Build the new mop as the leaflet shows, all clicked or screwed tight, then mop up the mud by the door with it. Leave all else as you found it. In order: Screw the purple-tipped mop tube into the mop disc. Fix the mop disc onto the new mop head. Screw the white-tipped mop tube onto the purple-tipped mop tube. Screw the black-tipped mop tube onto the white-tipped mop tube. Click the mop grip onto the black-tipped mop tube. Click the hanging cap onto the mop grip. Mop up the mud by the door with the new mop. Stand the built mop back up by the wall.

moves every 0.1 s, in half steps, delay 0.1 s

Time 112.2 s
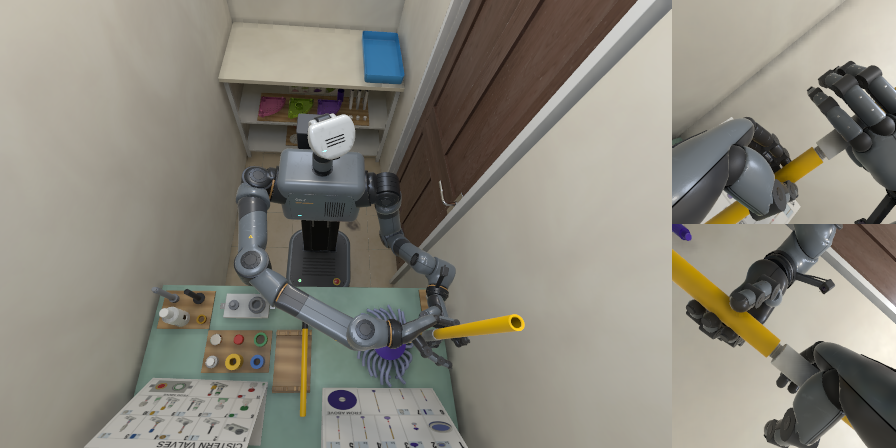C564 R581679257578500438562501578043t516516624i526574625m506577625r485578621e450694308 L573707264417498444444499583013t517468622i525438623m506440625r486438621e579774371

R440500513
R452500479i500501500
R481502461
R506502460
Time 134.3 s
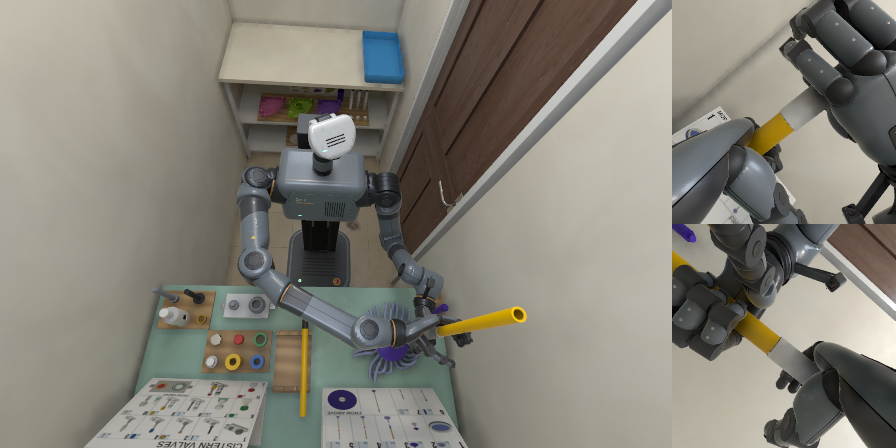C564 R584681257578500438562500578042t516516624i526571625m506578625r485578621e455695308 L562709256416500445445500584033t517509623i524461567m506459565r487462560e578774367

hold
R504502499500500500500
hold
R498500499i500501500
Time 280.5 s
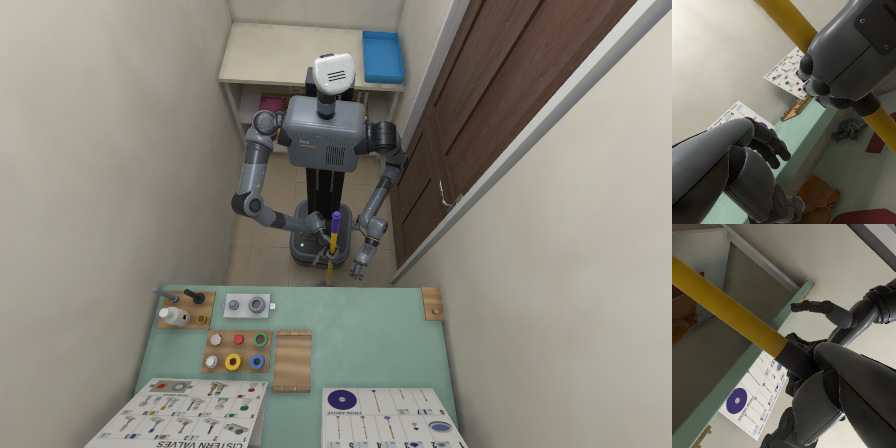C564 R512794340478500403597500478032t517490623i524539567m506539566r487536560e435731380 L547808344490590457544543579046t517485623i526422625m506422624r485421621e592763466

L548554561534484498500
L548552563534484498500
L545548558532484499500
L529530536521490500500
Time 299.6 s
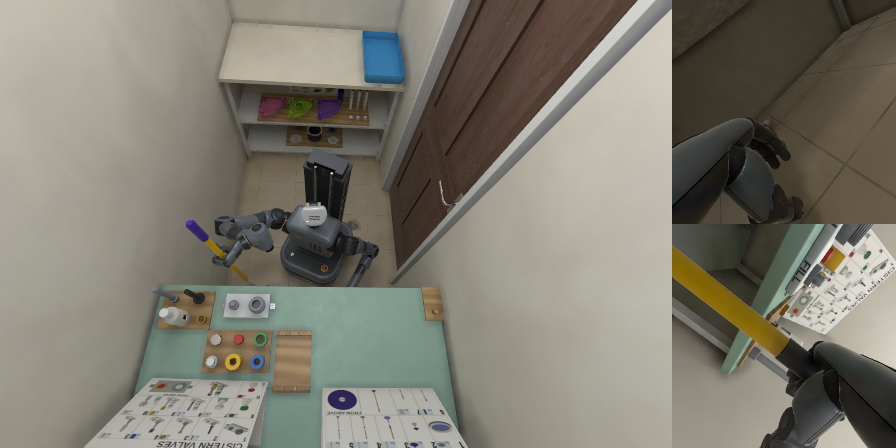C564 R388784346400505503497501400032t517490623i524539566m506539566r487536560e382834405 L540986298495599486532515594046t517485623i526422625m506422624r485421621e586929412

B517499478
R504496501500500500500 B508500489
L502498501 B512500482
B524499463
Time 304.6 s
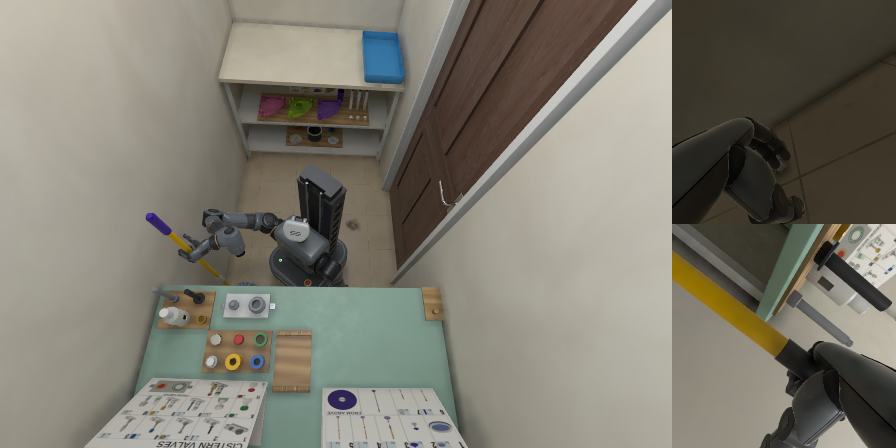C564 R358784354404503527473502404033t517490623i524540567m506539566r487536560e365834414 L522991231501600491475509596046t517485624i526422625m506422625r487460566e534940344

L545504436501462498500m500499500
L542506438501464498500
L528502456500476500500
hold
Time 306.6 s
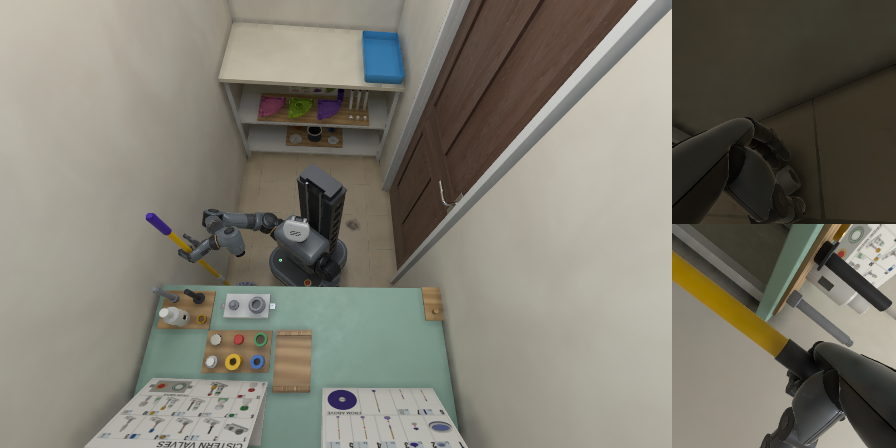C564 R358784354404503527473502404033t517490623i524540567m506539566r487536560e365834414 L534999213501600497455503589047t517485624i526421625m506421625r487460566e526932321

L500502500
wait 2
Lt500498500i500502500m500502500
Lt500495500i500505500m500505500
Lm500505500
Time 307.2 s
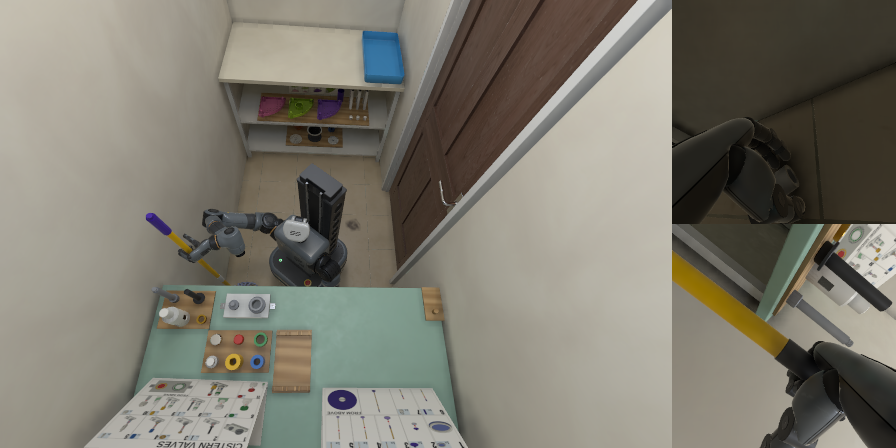C564 R358784354404503527473502404033t517490623i524540567m506539566r487536560e365834414 L534999212501600497455503589044t517484624i526423625m506423625r487460566e525932320

Lt500495500i500505500m500505500
Lt500496500i500505500m500505500
Lt500496500i500505500m500505500
Lt500496500i500505500m500505500
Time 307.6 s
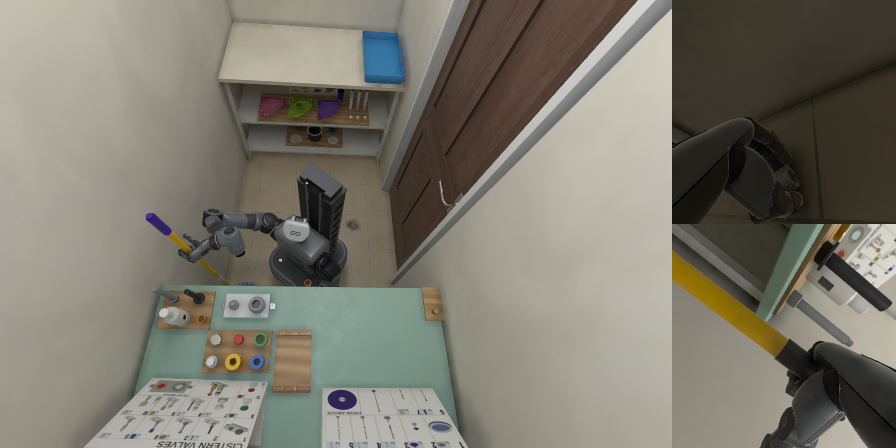C564 R358784354404503527473502404033t517490623i524540567m506539566r487536560e365834414 L534999212501600497455503589032t517478624i526430625m506430625r487460566e525932320

Lt500496500i500505500m500505500
Lt500496500i500505500m500505500
Lt499500500i500501500m500502500
Lt500496499i500502499m500501499
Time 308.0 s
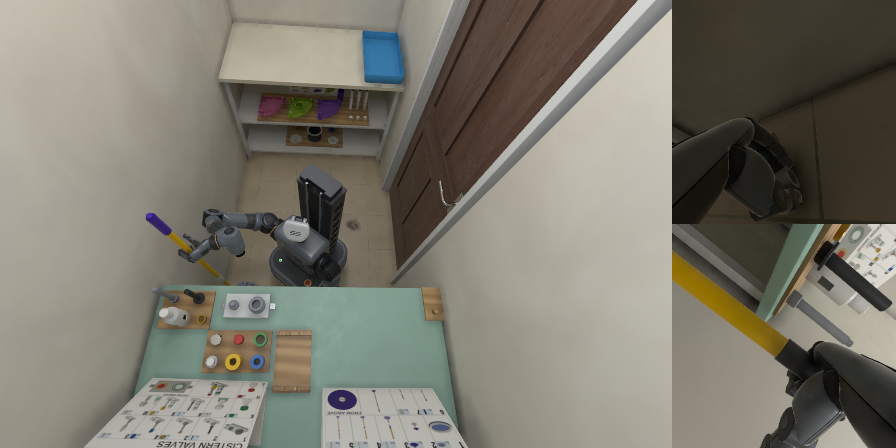C564 R358784354404503527473502404033t517490623i524540567m506539566r487536560e365834414 L534999212501600497455503589026t517477624i525433625m506434625r487460566e525932320

Lt501491498i500503499m500503499r500500498
Lt501489498i500504499m500504499r500500497
Li500505499m500505499r500500497
Lt501490498m500505498r500500497
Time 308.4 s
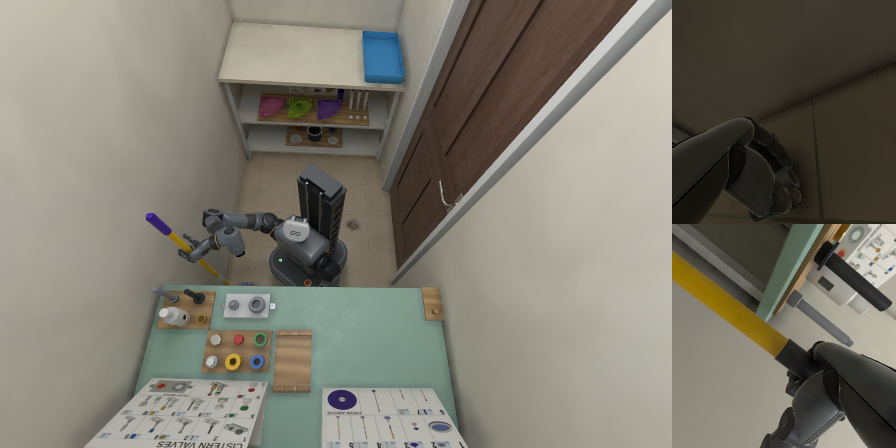C564 R358784354404503527473502404033t517490623i524540567m506539566r487536560e365834414 L534999213501600497455503589025t517475624i525434625m506434625r487460564e525932320

Lr500500497
Lr500500497
Lt501489498i500506499r500500497
L499494502t502481495i499509498m500509497r500499498
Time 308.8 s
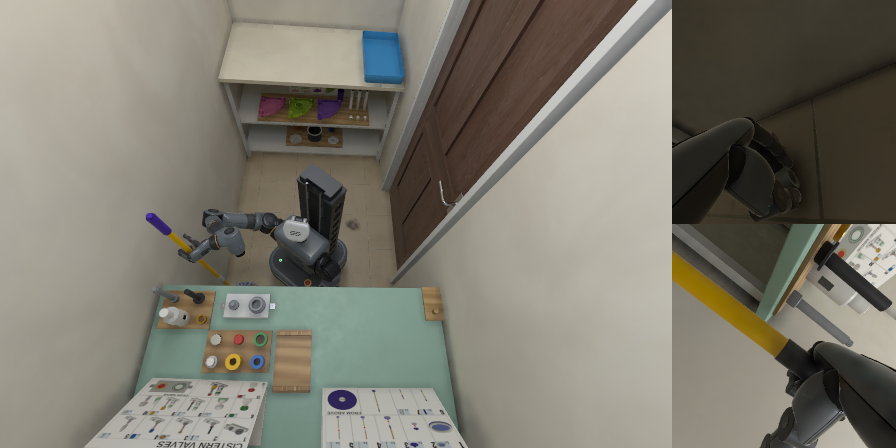C564 R358784354404503527473502404033t517490623i524540567m506539566r487536560e365834414 L534999213501600497455503589024t517475624i525434625m506434624r487460560e525932320

L501486504t503474491i499513496m500512495r500499498
L501478509t503474491
L500472513t503473491i499514496m500513495r500499498
L500466521
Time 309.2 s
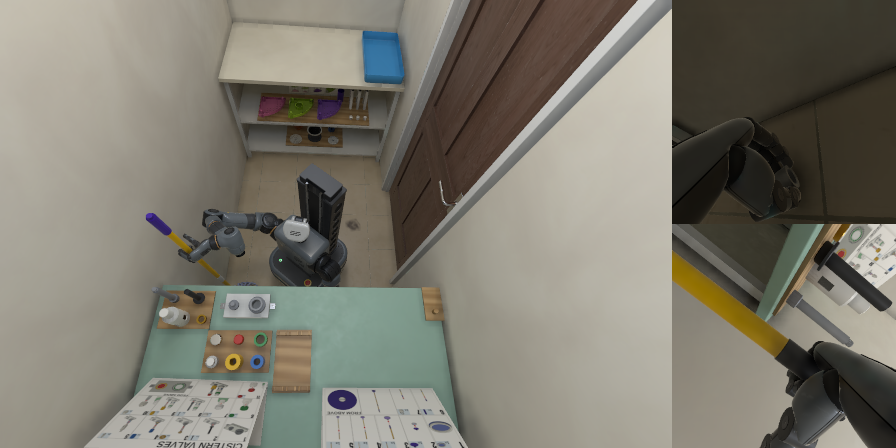C564 R358784354404503527473502404033t517490623i524540567m506539566r487536560e365834414 L534999214501600497455503589023t517474623i525434625m506434624r487459558e527933323

L498460529500502500500r500499499
L491462537500508500500
L482468545498514499500
L469476553498522499500
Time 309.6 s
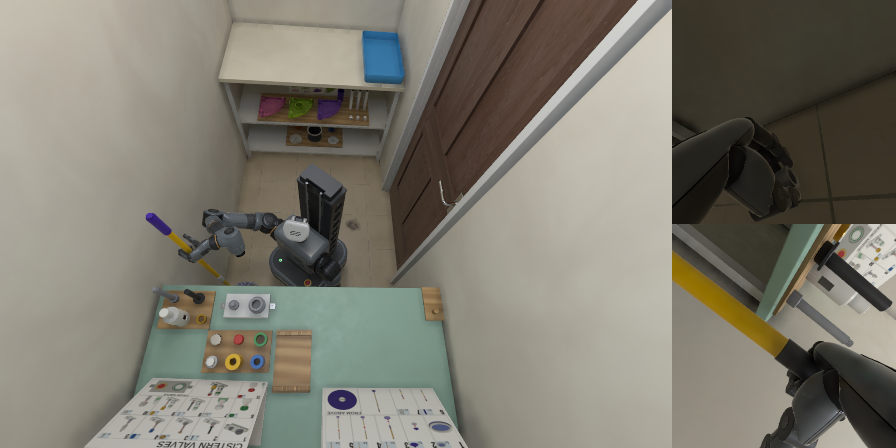C564 R358784354404503527473502404033t517490623i524540567m506539566r487536560e365834414 L532996222501600496460504591023t517474623i525435625m506435624r487458557e532938335

L457482560498532499500e531514568
L450488562496536501500e536508567
L449490564496536501500
L448490566496538501500
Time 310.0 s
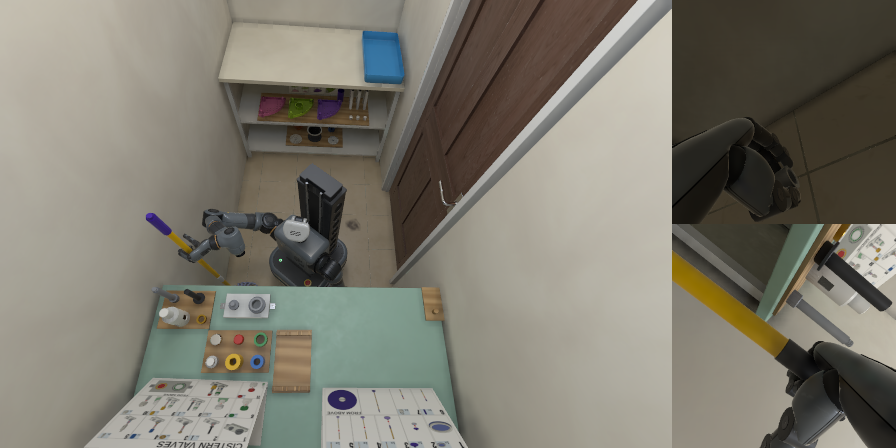C564 R358783354404503527473502404033t517490623i524540567m506539566r487536560e365834414 L523993233501600493480507598023t517474623i525435625m506435624r487458557e537940346

L448490566496538501500
L449490564498538501500
L449490564498538501500
L449490564496538501500
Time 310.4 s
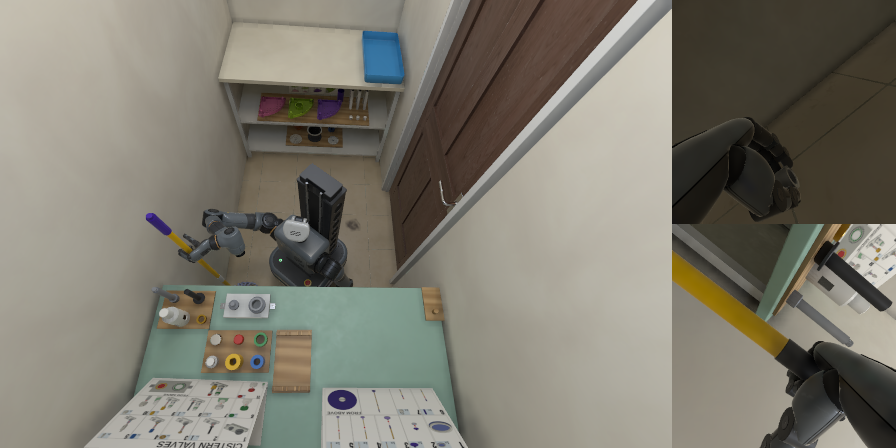C564 R358784354404503527473502404033t517490623i524540567m506539566r487536560e365834414 L511990249498600490511510599023t517474623i525435625m506435624r487458557e546939361

L449490564496538501500
L449490564496538501500
L449490564498538501500
L449490564498538501500
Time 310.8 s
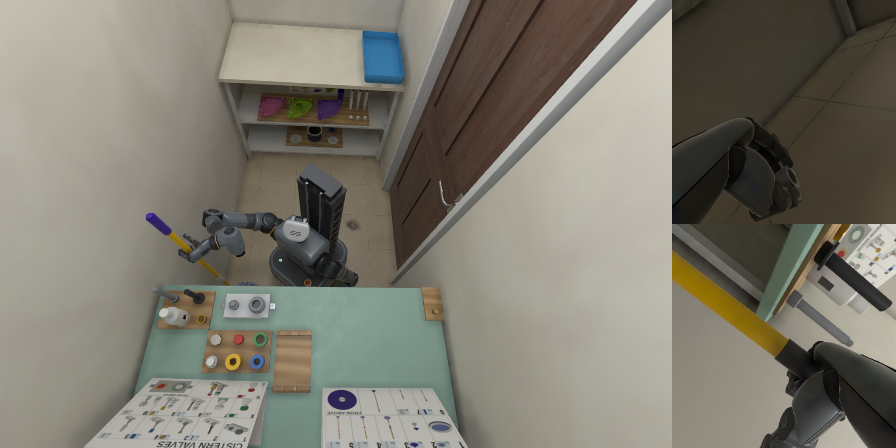C564 R358784354404503527473502404033t517490623i524540567m506539566r487536560e365834414 L500988263495599488538513591023t517474623i525435625m506435624r487458557e554934368

L450490562496536501500
L466494544498524501500
hold
hold
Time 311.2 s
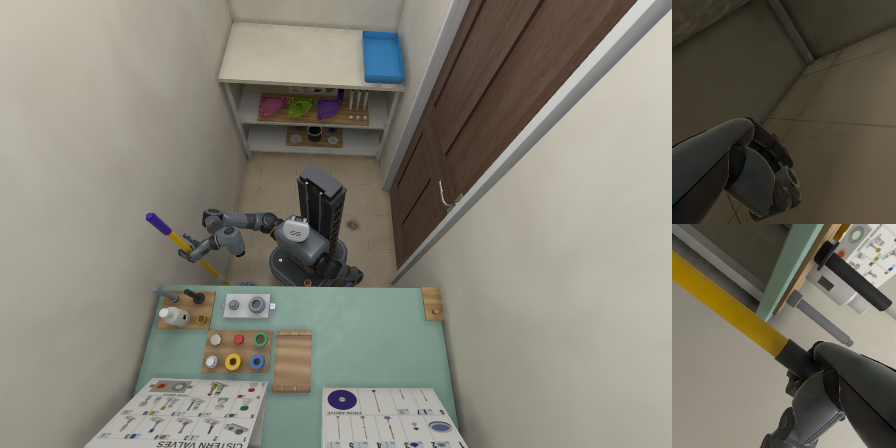C564 R358784354404503527473502404033t517490623i524540567m506539566r487536560e365834414 L492986272492599487554515583023t517474623i525435625m506435624r487458557e559931370

hold
hold
hold
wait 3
L501498498 B499500502
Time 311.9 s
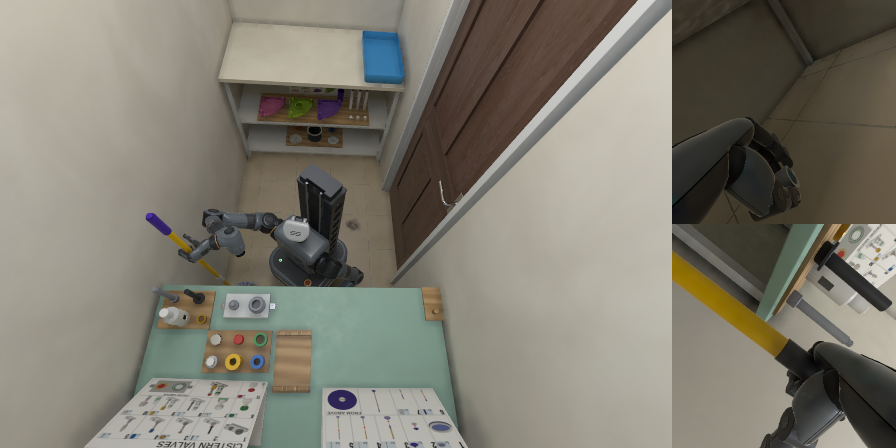C564 R358784354404503527473502404033t517490623i524540567m506539566r487536560e365834414 L492987272492599487554515583023t517474623i525435625m506435624r487458557e559931370

B493500510
B483500524
R504496501 L502500501 B473499540
B465498553
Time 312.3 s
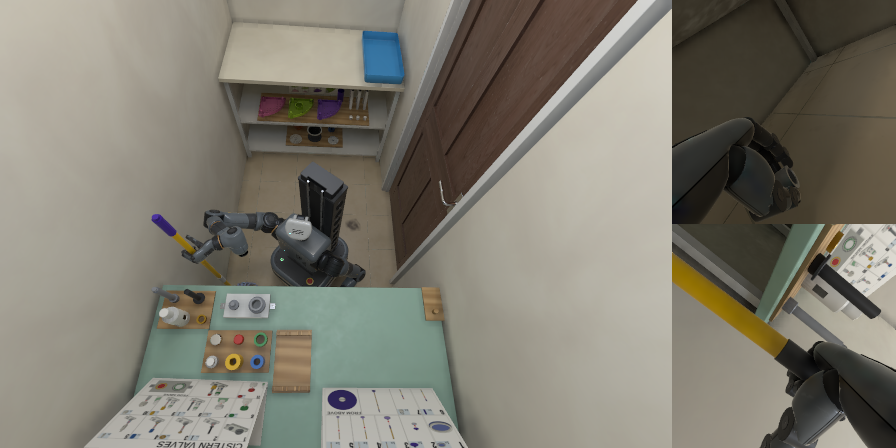C564 R365784351402503521479502402033t517490623i524540567m506539566r487536560e369834412 L505986277493599487548515586023t517474623i525435625m506435624r487458557e565931379

R504496499 L502500501 B459498561
L502498501 B453497567
R502496501 B450497572
B448496575
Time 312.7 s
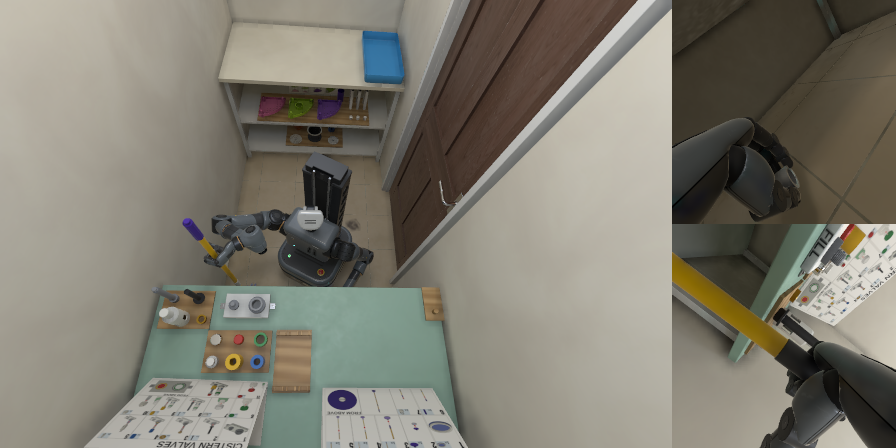C564 R391783345400503502498502400033t517490623i524540567m506539566r487536560e381834405 L542987300496599486530515594023t517474623i525435625m506435624r487458557e581931412

B448496574
B451496570
R501498502499498496500 B455497563
B461498553
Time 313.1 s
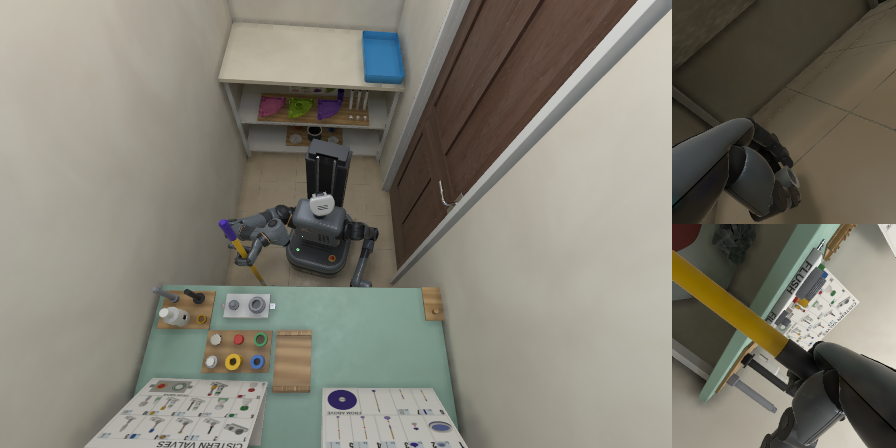C564 R415783343402503482518502402033t517490623i524540567m506539566r487536560e393833401 L572986329498599485512515598023t517474623i525435625m506435624r487458557e588931442

R498498501 B468498543
L498500499 B478499532
R498498499 B487499518
R498498501
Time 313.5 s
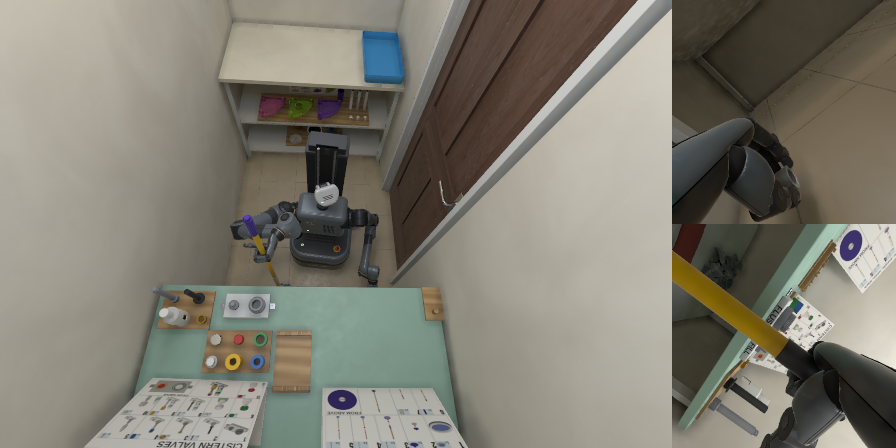C564 R431783346405503470530501405033t517490623i524540567m506539566r487536560e403834400 L588986350500599485500515599023t517474623i525435625m506435624r487458557e591931468

R497498503501502498500 L499500498
hold
hold
hold
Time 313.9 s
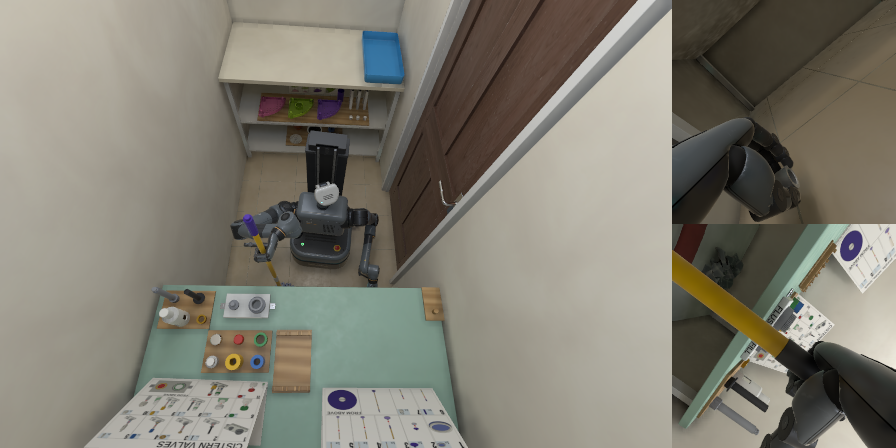C564 R430783346404503471529502404033t517490623i524540566m506539566r487536560e403834400 L588987350500599485500515599023t517474623i525435625m506435624r487458557e590931469

hold
B500500500
L500498500
L500496500
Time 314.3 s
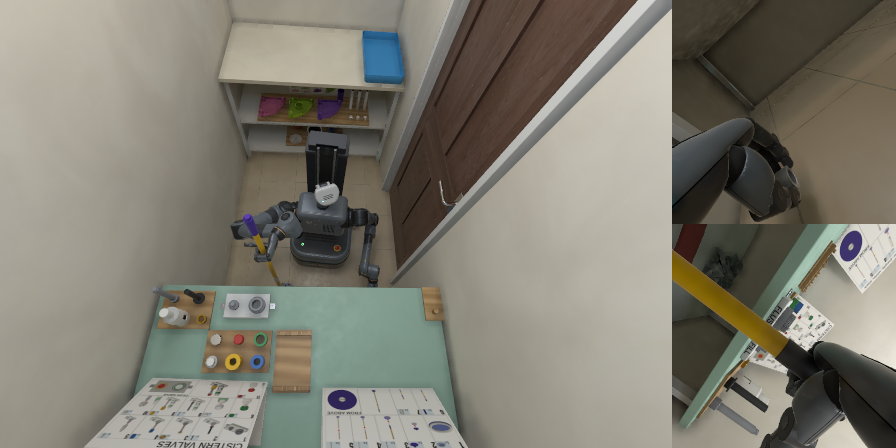C564 R430783346404503471529502404033t517490623i524540566m506539566r487536560e403834400 L588986350500599485500515599023t517474623i525435625m506435624r487458557e590931469

Re498496501 L500492500e500492500
Re494492500 L500488500e500486500
Re494492500 L500484500e500482500
Re494492500 L500482500e500480500
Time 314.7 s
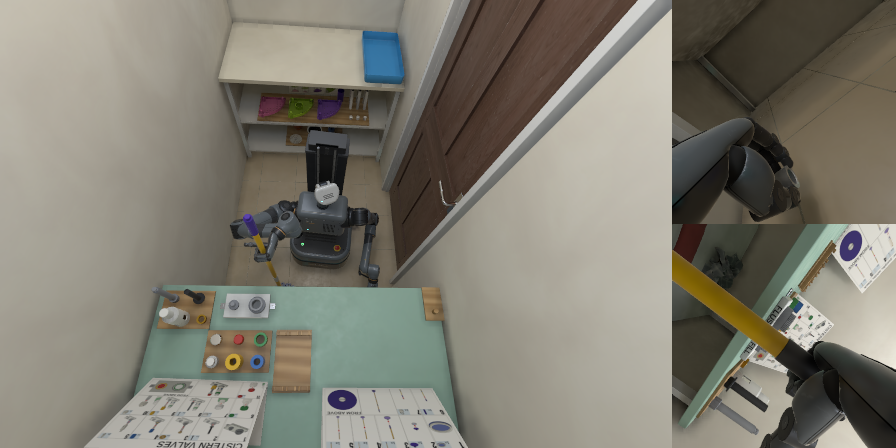C564 R430783346405503470530501404033t517490623i524540566m506539566r487536560e402832401 L588984350500599485500515599023t517474623i525435625m506435624r487458557e591929469

R500500500e491490501 L500478500e500478500
Re491486503 L500474500e500474500
Re489486503 L500470500e500470500
Re489484501 L500466500e498468499
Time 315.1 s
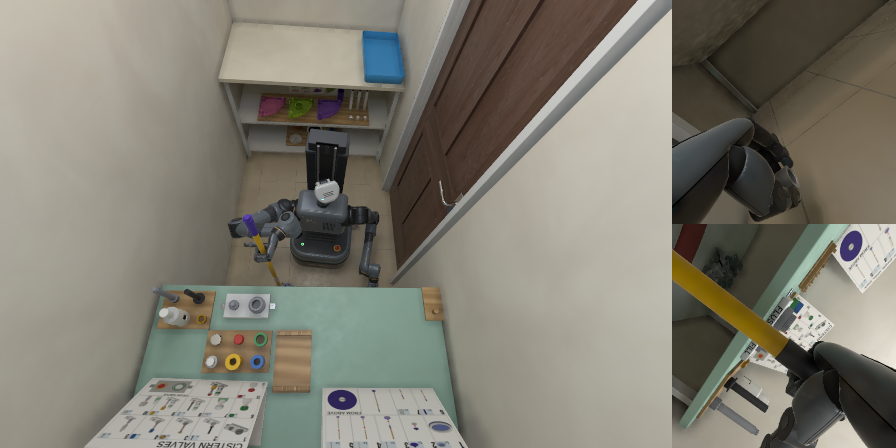C564 R430784346405503470530502404033t517490623i524540566m506539566r487536560e400830401 L588979350500599485500515599023t517474623i525435625m506435624r487458557e591923469

R499498502e489482503 L500464500e498466499
Re489480503 L500464500e500462500
Re488480505 L500462500e500460500
Re488478505 L500460500e500460500
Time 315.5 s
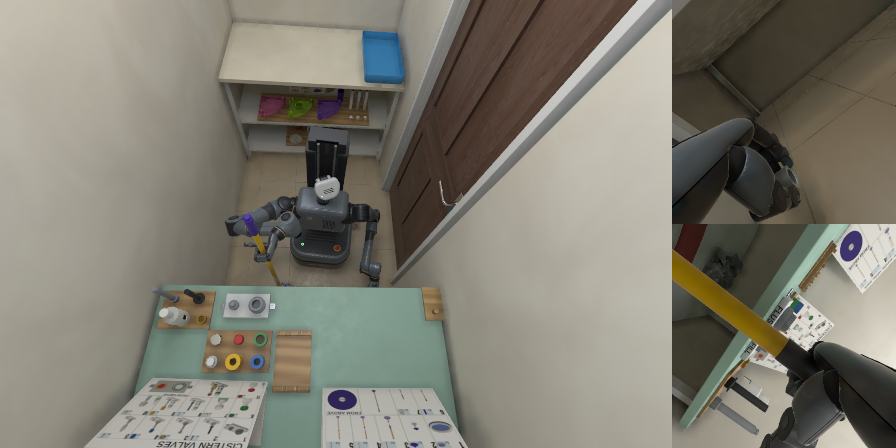C564 R430784346405503471530502404033t517490623i524540566m506539566r487536560e397826402 L588971350500599485500515599023t517474623i525435625m506435624r487458557e591915469

Re488478505 L500456500e500460500
Re488478505 L500454500e502458501
Re488476507 L500454500e502458501
Re489476507 L500454500e502458501
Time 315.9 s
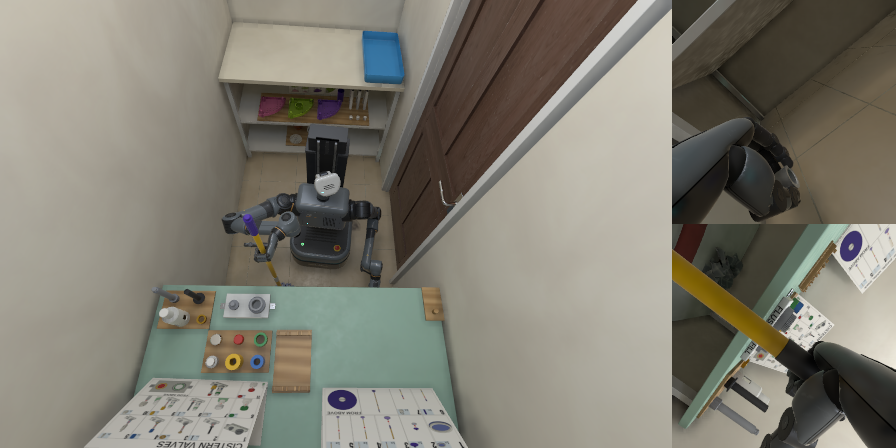C564 R430784346404503471530502404033t517490623i524540566m506539566r487536560e395821404 L588961350500599485500515599023t517474623i525435625m506435624r487458557e591906469

Re490476505 L500454500e502458501
Re490476505 L500456500e500458500
Re490476505 L500458500e500458500
Re490476505 L500458500e500458500
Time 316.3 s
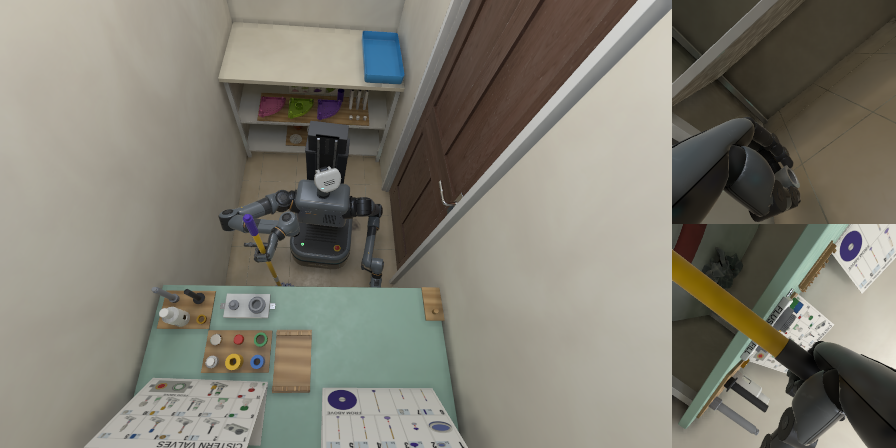C564 R430784346404503471530502404033t517490623i524540566m506539566r487536560e392815405 L588951350500599485500515599023t517474623i525435625m506435624r487458557e591897469

R501498502e492476506 L500458500e500458500
Re492476506 L500460500e500458500
Re492476506 L500460500e500458500
R500496500e492474506 L500460500e498458499
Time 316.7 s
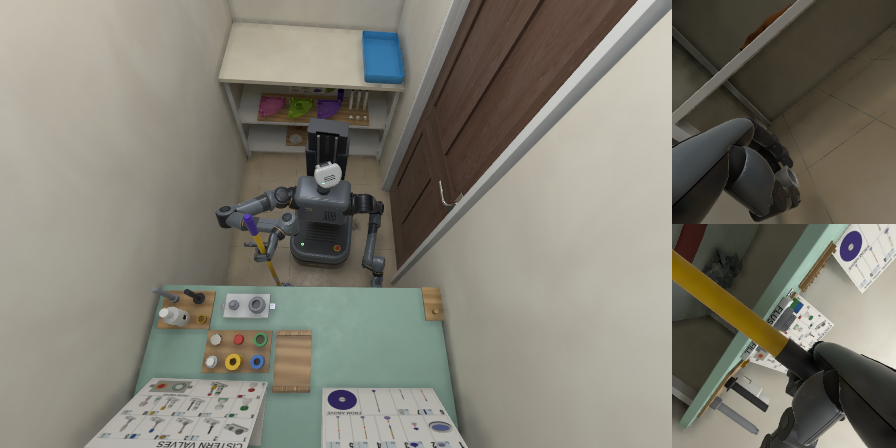C564 R430784347404503471529502404033t517490623i524540566m506539566r487536560e391811406 L588944350500599485500515599023t517474623i525435625m506435624r487458557e591890469

Re492474506 L500462500e498458501
Re494474506 L500464500e498458499
Re494474506 L499468502e498460499
Re494478505 L500470500e498466501
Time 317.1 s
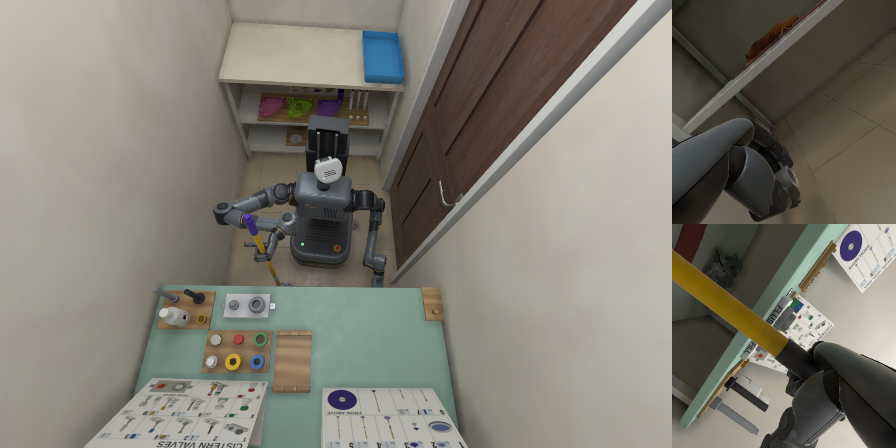C564 R430784346404503471529502404033t517490623i524540566m506539566r487536560e389804408 L588935350500599485500515599023t517474623i525435625m506435624r487458557e591879469

Re497484503 L502472501e498474499
Re498486501 L500474500e500478500
R501496502e498488501 L499480502e500480500
Re498490501 L500484500e500482500
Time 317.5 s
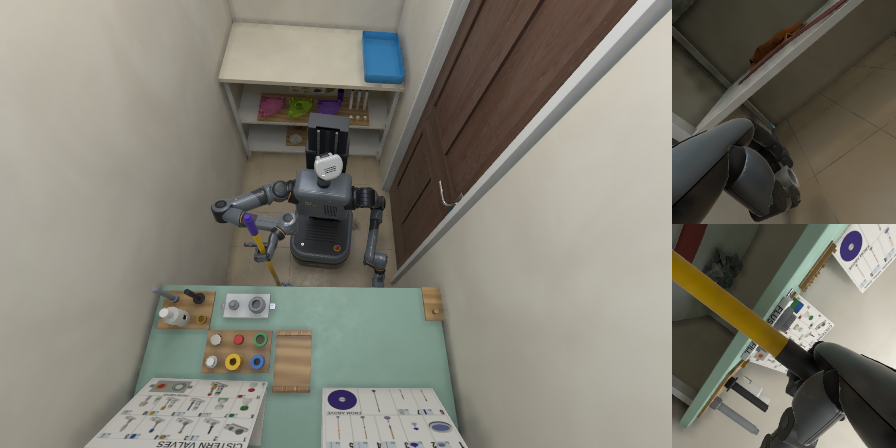C564 R430784346404503471529502404033t517490623i524540566m506539566r487536560e388801409 L588930350500599485500515599023t517474623i525435625m506435624r487458557e590874469

L500486500i499514495m500512496r500499500e500488500
R500496500 L500490500e500492500
L500494500
hold
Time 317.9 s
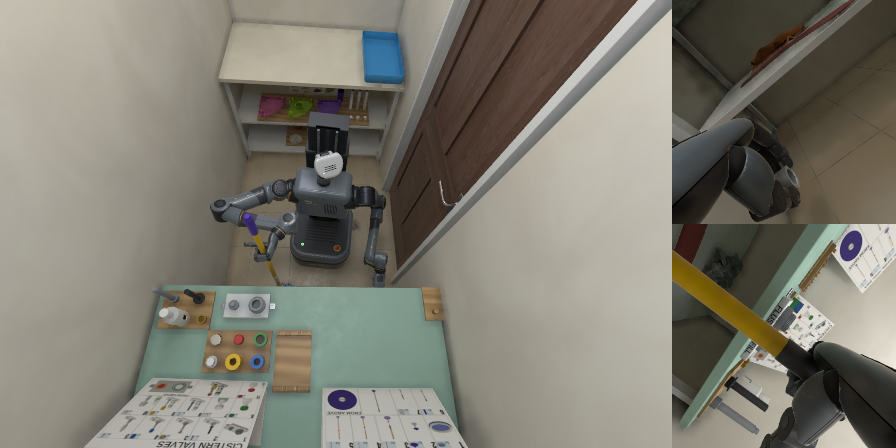C564 R430784347404503471529502404033t517490623i524540566m506539566r487536560e388800409 L588928350500599485500515599022t517474623i525435624m506435625r486457557e590872469

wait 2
R506496500501498498500
R537498495501488498500
R572500491501478498500
R589500490501474498500
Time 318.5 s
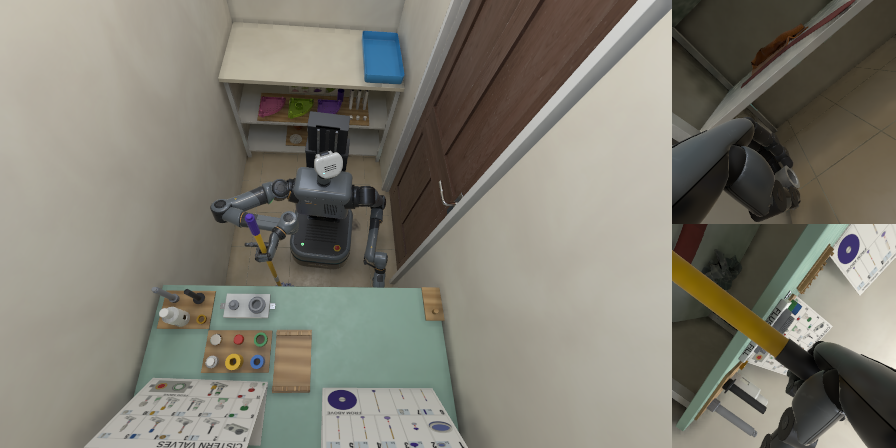C564 R433784346405503467533502405033t517490623i524540567m506539566r487536560e389800407 L588928350500599485500515599022t517474624i525435624m506435625r486457557e590872469

R590498488499474496500
R588498487500472494500
R587500489502472494500e540498458
R589502490501472496500e541496460
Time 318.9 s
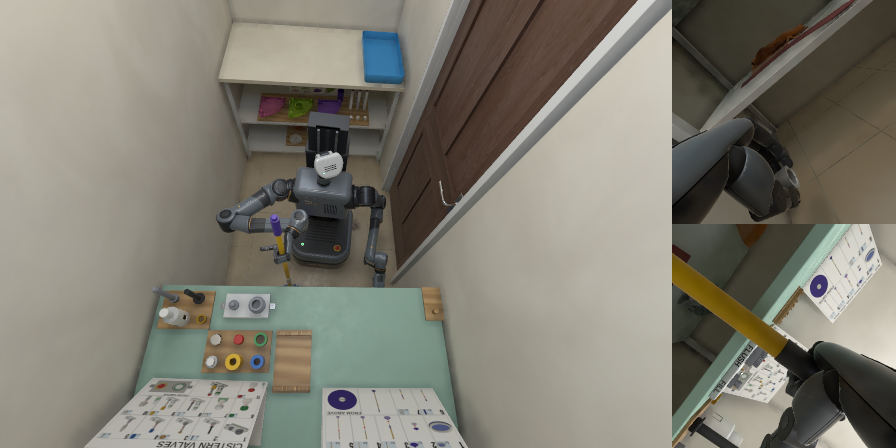C564 R455784342415503447553502415033t517490623i524540567m506539566r487536560e400801394 L588928350500599485500515599022t517474624i525435624m506435625r486457557e590872469

R589500490501472496500e541498462
R588500487501472496500
R586500487501474496500
R586500487501472496500
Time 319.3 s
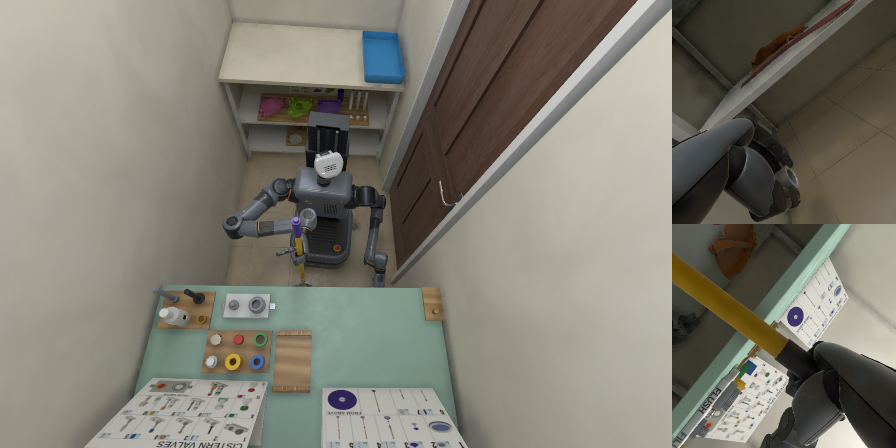C564 R472785339426503433567502426032t517490623i524540567m506539566r487536560e407801387 L588928350500599485500515599022t517474624i525435624m506435625r486457557e590872469

R587500489501472496500
R585500488501472496500
R581500489501474496500
R550500492501484496500
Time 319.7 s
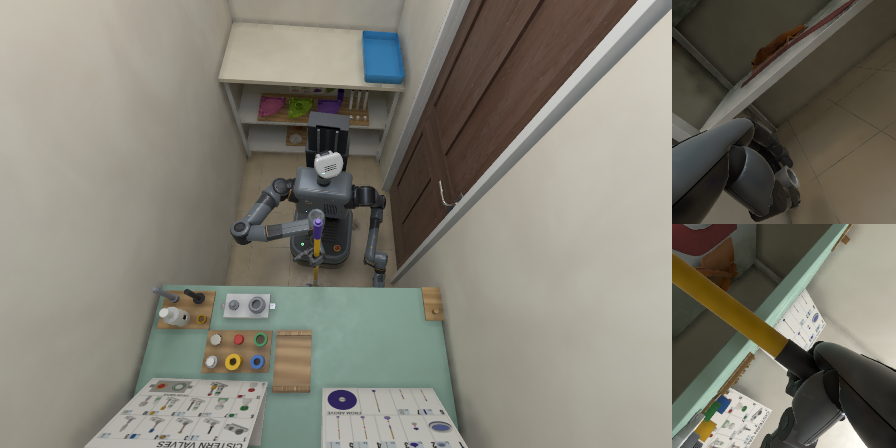C564 R492785336440503420580502440032t517490623i524540567m506539566r487536560e416801381 L588928350500599485500515599022t517474624i525435624m506435625r486457557e590872469

hold
hold
hold
R500498500502498499500
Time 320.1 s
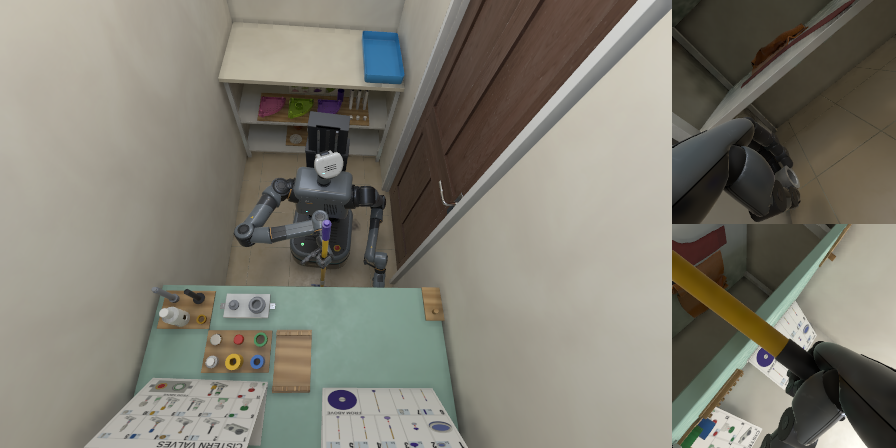C564 R498786335446504416584501446032t517490623i524540567m506539566r487536560e419802380 L588928350500599485500515599022t517474624i525435624m506435625r486457557e590872469

hold
Re499494502 Lt505473491m500512495
L500498500
R499498502 L500494500
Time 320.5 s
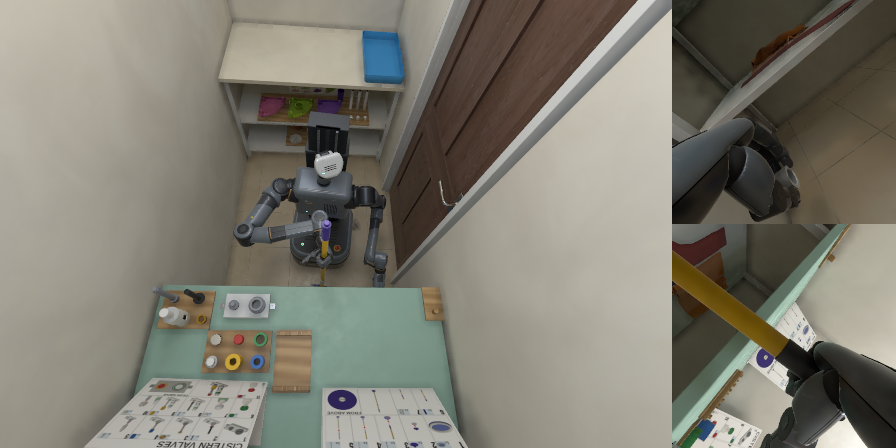C564 R498786335446504416584501446032t517490623i524540566m506539566r487536560e418802380 L588928350500599485500515599022t517474624i525435624m506435625r486457557e590872469

L500492500
Re500492500 L501490502e500490500
Re498488499 L501488502e500484500
Re498490499 L500486500e498484499
